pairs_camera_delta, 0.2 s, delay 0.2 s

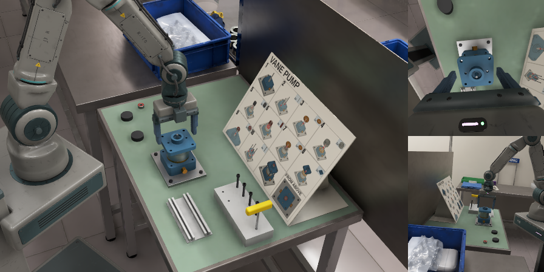R -78 -5 1429, 0 76 65, 92 -26 31, 96. Base. Camera 1047, 1 -76 -65

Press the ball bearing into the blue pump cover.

position x=-33 y=-68 z=+34 rotation rx=+0.1 ry=+7.7 rz=+7.0 grip=-57 | base forward=+0 left=+0 turn_left=+0.0
